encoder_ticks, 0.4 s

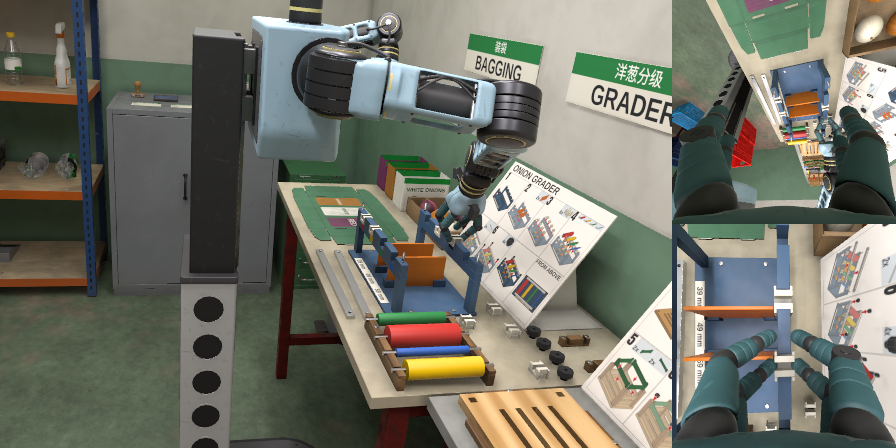R joints 87 16 -115 89 96 -38 68, 450 66 143, 3 44 -90, 100 2 4, 14, tips 19 -15 131, 19 15 131, -19 16 131, -19 -15 131. L joints 138 101 -122 115 -67 104 12, 334 370 360, -8 -38 -92, 98 -21 0, 112, tips 19 66 131, 19 -66 131, -19 -66 131, -19 66 131. Torso joints 813. Base. Camera -126 -1148 620, 22 91 -35, 98 -20 10
3042,2228,734,3060,3137,1610,2817,14,19,-15,131,19,15,131,-19,16,131,-19,-15,131,3618,3193,665,3360,1288,3233,2179,112,19,66,131,19,-66,131,-19,-66,131,-19,66,131,813,0,0,2048

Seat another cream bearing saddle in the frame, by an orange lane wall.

3028,2222,731,3047,3131,1618,2813,14,19,-16,131,19,15,131,-19,4,127,-19,-4,126,3618,3193,665,3360,1288,3233,2179,112,19,66,131,19,-66,131,-19,-66,131,-19,66,131,813,0,0,2048
